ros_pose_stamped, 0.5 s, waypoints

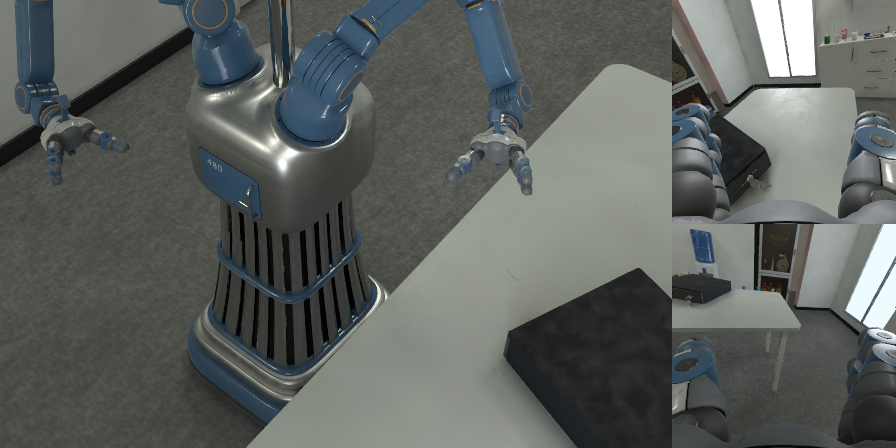R 446 -103 303, 22 97 -7, 97 -21 9, 115, tips 0 -72 116, 15 70 117, -15 70 117. L -9 542 309, 92 39 -7, 38 -92 -13, 115, tips 0 72 116, 15 -71 117, -15 -71 117. Camera 1147 1131 1561, -51 -44 -74, -64 77 -1
right_pose: {position: {x: 0.4456, y: -0.1029, z: 0.3032}, orientation: {x: -0.549, y: -0.483, z: -0.551, w: 0.402}}
right_gripper: {position: 0.1146}
right_thumb: {thumb_x: 0.0000, thumb_y: -0.0716, thumb_z: 0.1158}
right_index: {index_x: 0.0153, index_y: 0.0704, index_z: 0.1174}
right_middle: {middle_x: -0.0153, middle_y: 0.0704, middle_z: 0.1174}
left_pose: {position: {x: -0.0087, y: 0.5424, z: 0.3091}, orientation: {x: -0.724, y: -0.099, z: -0.659, w: 0.178}}
left_gripper: {position: 0.1146}
left_thumb: {thumb_x: 0.0000, thumb_y: 0.0720, thumb_z: 0.1156}
left_index: {index_x: 0.0152, index_y: -0.0707, index_z: 0.1173}
left_middle: {middle_x: -0.0152, middle_y: -0.0707, middle_z: 0.1173}

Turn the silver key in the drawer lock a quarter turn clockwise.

right_pose: {position: {x: 0.4454, y: -0.1029, z: 0.2207}, orientation: {x: -0.549, y: -0.483, z: -0.551, w: 0.401}}
left_pose: {position: {x: -0.0086, y: 0.5436, z: 0.2250}, orientation: {x: -0.728, y: -0.114, z: -0.652, w: 0.180}}
left_thumb: {thumb_x: 0.0000, thumb_y: 0.0710, thumb_z: 0.1156}
left_index: {index_x: 0.0152, index_y: -0.0692, index_z: 0.1173}
left_middle: {middle_x: -0.0152, middle_y: -0.0692, middle_z: 0.1173}
